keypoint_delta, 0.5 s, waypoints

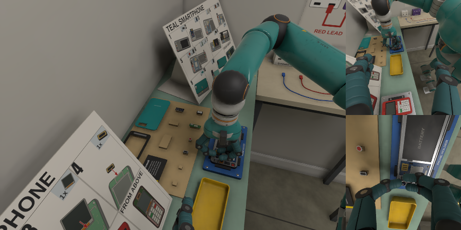R 116 506 371, 0 100 -1, 99 0 -14, 3, tips 0 -11 130, 12 7 130, -12 11 132. L 74 319 96, 37 51 78, 87 11 -48, 126, tips 0 75 145, 12 -74 147, -12 -74 147. Camera 536, -1 68 73, 100 2 0

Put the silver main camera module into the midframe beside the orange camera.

R500510500504501500495501501t500503498i500500500m500495498 L500500500
